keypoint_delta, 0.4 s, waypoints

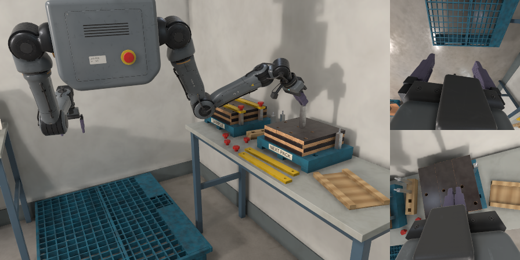R 466 372 1351, 58 77 27, 41 1 -91, 6. L -662 524 1524, 0 100 0, 95 0 30, 94. Base. Camera 1501, -2 34 94, 100 5 0

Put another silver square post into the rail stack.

R537511394498500500495499512 L500500500
